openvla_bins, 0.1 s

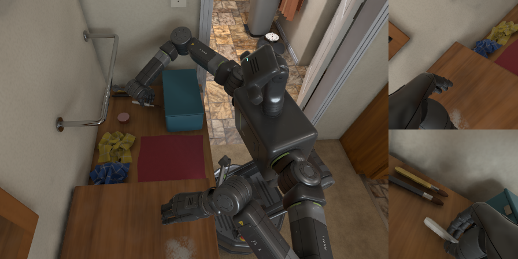R -262 -139 1323, -4 61 80, 14 -79 60, 11, tips 15 33 125, 21 59 126, 4 58 125, -13 57 122, -28 55 109. L -22 241 747, -4 60 80, 99 11 -4, 96, tips 15 12 123, 21 -106 124, 4 -106 125, -13 -107 122, -28 -104 102. Base. Camera 1021, 3 -60 -80

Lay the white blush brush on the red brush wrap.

127 133 120 128 123 122 0 128 128 128 128 128 128 128 128 128 128 128 128 128 128 128 128 128 128 128 128 128 255 128 128 128 128 128 128 128 128 128 128 128 128 128 128 128 128 128 128
